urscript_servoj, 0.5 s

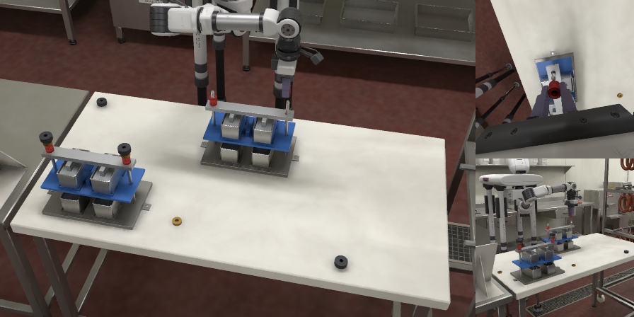R joints 27 114 -73 113 -61 95 -2, 569 238 1069, -1 0 -100, 100 5 -1, 21. Torso joints 607. Base. Camera 1965 420 2140, -70 -17 -69, -22 98 -1
servoj([0.4779, 1.9923, -1.2716, 1.9721, -1.0598, 1.6577, -0.0401])
rq_move(207)
set_torso([0.607])
set_base([0.000, 0.000, 0.0000])

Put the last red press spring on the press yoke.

servoj([0.4591, 1.9830, -1.3065, 1.9917, -1.0881, 1.6305, -0.0203])
rq_move(255)
